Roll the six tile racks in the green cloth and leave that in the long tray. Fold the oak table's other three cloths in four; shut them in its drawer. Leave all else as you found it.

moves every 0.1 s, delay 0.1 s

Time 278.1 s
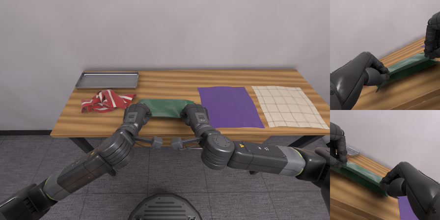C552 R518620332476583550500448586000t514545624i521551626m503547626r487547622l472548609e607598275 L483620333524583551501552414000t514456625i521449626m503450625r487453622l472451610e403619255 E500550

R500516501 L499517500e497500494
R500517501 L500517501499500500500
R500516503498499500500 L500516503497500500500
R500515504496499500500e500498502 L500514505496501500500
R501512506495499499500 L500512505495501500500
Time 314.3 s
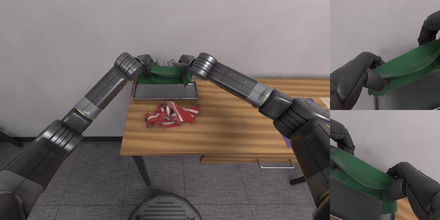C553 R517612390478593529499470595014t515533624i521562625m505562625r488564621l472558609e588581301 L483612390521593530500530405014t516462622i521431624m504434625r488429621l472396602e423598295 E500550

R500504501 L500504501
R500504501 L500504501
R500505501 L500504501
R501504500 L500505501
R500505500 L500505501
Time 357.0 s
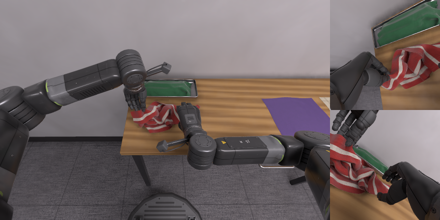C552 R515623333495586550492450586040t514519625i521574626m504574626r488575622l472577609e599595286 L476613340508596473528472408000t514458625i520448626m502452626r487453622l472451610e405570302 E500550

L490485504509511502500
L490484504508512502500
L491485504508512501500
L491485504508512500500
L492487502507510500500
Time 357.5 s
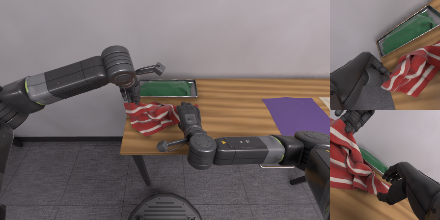C552 R515623333495586550492450586040t514519625i521574626m504574626r488575622l472577609e599595286 L472607343501599484511484402000t514458625i520448626m502452626r487453622l472451610e400567299 E500550

L494490502505508500500
L497494500
L499497500
hold
hold
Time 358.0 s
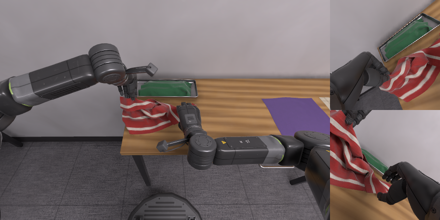C552 R515623333495586550492450586040t514519625i521574626m504574626r488575622l472577609e599595286 L469603344500600491500491400000t514458624i520448626m502452626r487453622l472451610e396566296 E500550

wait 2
L500498499501500500500
L501493498503501500500
L501487498505502500500
L503478497508503500500
L503472497510503500500
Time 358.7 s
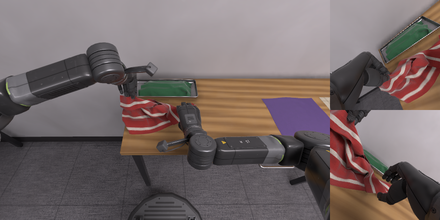C552 R515623333495586550492450586040t514519625i521574626m504574626r488575622l472577609e599595286 L470599344500600497498497400000t514458624i520448626m502452626r487453622l472451610e395564296 E500550

L504469496511504500500e496486499
L504468497511504500500
L505468497512504499500
L505469497512504499500
L505469497511504499500
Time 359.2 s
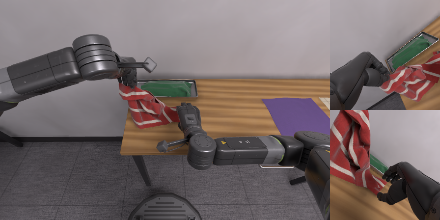C552 R515623333495586550492450586040t514519625i521574626m504574626r488575622l472577609e599595286 L472585344501599516492516402000t514457624i520448626m502452626r487453622l472451610e393559296 E500550

L505469497511503499500
L506469497511503499500
L507470497511503498500
L508469497510504498500e498487500
L507471497510504498500e500489500
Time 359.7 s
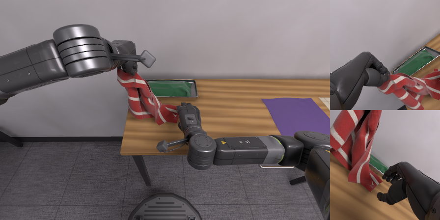C552 R515623333495586550492450586040t514519625i521574626m504574626r488575622l472577609e599595286 L474572344504595532488532406000t514457624i520448626m502452626r487453622l472451610e393556296 E500550

L506475497509503499500e499490500
L505482498506502499500e501495501
L503488498504501499500
hold
hold
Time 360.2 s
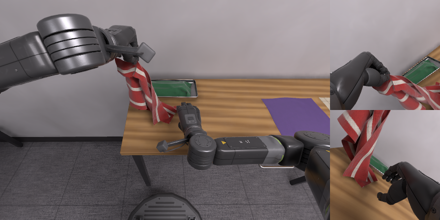C552 R515623333495586550492450586040t514519625i521574626m504574626r488575622l472577609e599595286 L477562343507590542485543411000t514457624i520448626m502452626r487453622l472451610e393552296 E500550

hold
hold
hold
hold
hold
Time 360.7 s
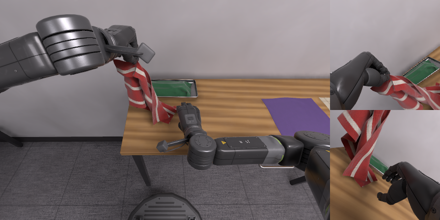C552 R515623333495586550492450586040t514519625i521574626m504574626r488575622l472577609e599595286 L477563343507590542485543411000t514457624i520448626m502452626r487453622l472451610e393552296 E500550

hold
hold
hold
hold
hold
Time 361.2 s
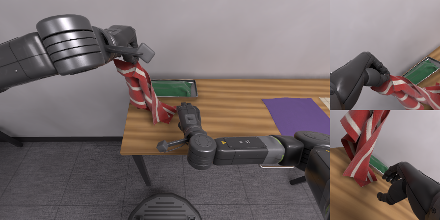C552 R515623333495586550492450586040t514519625i521574626m504574626r488575622l472577609e599595286 L477563343507591542485543411000t514457624i520448626m502452626r487453622l472451610e393552296 E500550

hold
hold
hold
hold
hold
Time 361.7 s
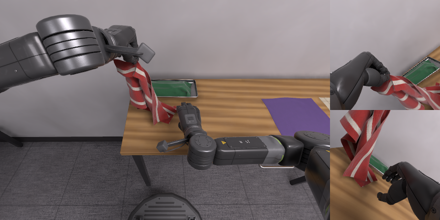C552 R515623333495586550492450586040t514519625i521574626m504574626r488575622l472577609e599595286 L477563343507591542485543411000t514457624i520448626m502452626r487453622l472451610e393552296 E500550

hold
hold
R498498496501502501500i500501500m500501500r500501500l500501500
R496497492503505504500t501495500i500505500m500505500r500505500l500505500
R492496487505509507500e483516500
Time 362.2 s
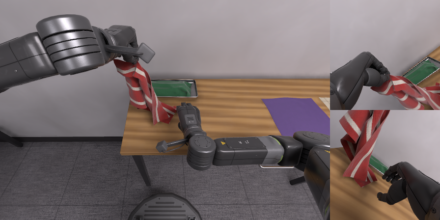C552 R514623332495586551495448585043t515518625i521575626m504576626r488576622l472579609e597596286 L477563343507591542485543411000t514457624i520448626m502452626r487453622l472451610e393552296 E500550

R491495485507512509500e477520499
R489494484508513510500e473524497
R489495484508513511500e472529490
R489495486508512511500e472532484
R489495487508512510500e471532480 L501499499
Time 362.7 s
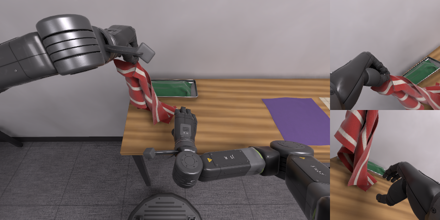C552 R509620325492578563521440577050t515515625i521579626m504579626r488579622l472582609e586608283 L477563343507591542485542411000t514457624i520448626m502452626r487453622l472451610e393552296 E500550

R489496489508512510500e471530477
R489497491507512510500e471528476
R489498493507512510500e471525476
R489498494507512510500e471523476
R489499496508511510500e471520475
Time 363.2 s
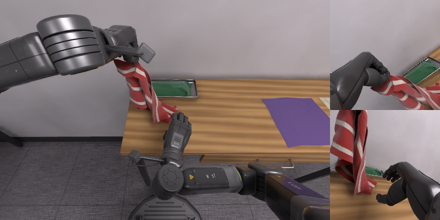C552 R504618322494568573546437563050t515514625i521579626m504579626r488579622l472582609e572621272 L477563344508590542485543411000t514457624i520448626m502452626r487453622l472451610e393552296 E500550

R489500497508511510500e472518475
R489500499507510511500e472516475
R489500500507510512500e472513476
R489501501506510512500e473509482
R489501502506510513500
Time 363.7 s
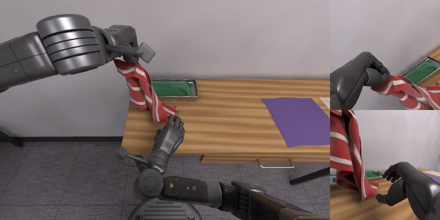C552 R499618322496559580565440547050t515514625i521579626m504579626r488579622l472582609e561628262 L477563343508591542485543411000t514457624i520448626m502452626r487453622l472451610e394552296 E500550

R490500504506509514500 L501499500
R490500505506509514500
R490501505506508515500e479497504
R489501506505508515500e481494511
R490501508505508516500e482492516
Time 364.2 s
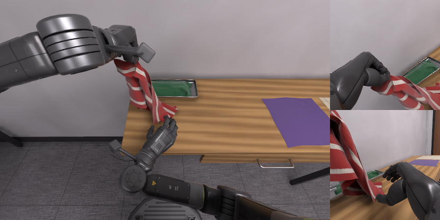C552 R494619324496550587583454531050t515514625i521579626m504579626r488579622l472582609e549629259 L477563344508590542485543411000t514457624i520448626m502452626r487453622l472451610e394552297 E500550

R490501509505508516500e482492514
R492502508504506513500e485494508
R494501506503504509500
R497500504502503505500
hold
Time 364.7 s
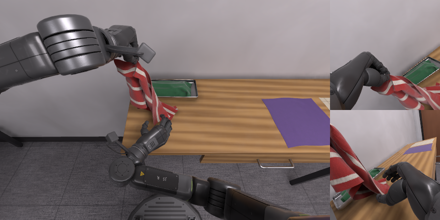C552 R489620328495542590594471518050t515514625i521579626m504579626r488579622l472582609e541626264 L477563344508590542485543411000t514457624i520448626m502452626r487453622l472451610e394552296 E500550

R501499500500500501500
hold
hold
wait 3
R502499500
hold
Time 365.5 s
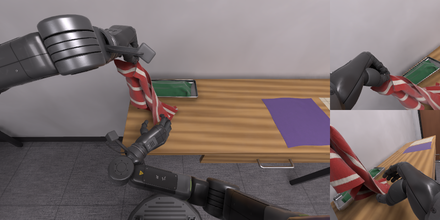C552 R489620328495543590594472518050t515514625i521579626m504579626r488579622l472582609e541626264 L477563344508590542485543411000t514457624i520448626m502452626r487453622l472451610e394552297 E500550

hold
hold
R501500501
R501501503e500498507
R501502506e501496510
R501503508e501495511
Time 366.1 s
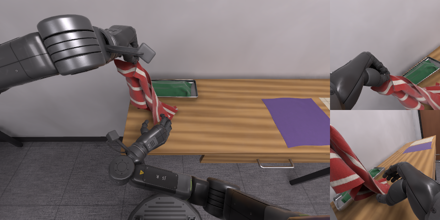C552 R489620329495542590594472518050t515514625i521579626m504579626r488579622l472582609e541626265 L477563344508590542485543411000t514457624i520448626m502452626r487453622l472451610e394552297 E500550

R500504509
R500504509500500500500
R500503509e499497506
R500503509e500496509
R500504509e501495510
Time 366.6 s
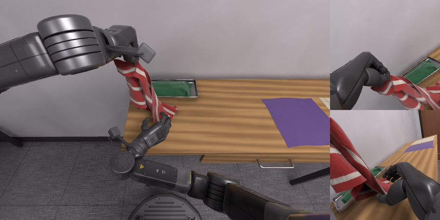C552 R489622334495542590594472518050t515514625i521579626m504579626r488579622l472582609e542623269 L477563344508590542485543411000t514457624i520448626m502452626r487453622l472451610e394552296 E500550

R501504508e501495509
R501503507e500496507
R501501505
hold
hold
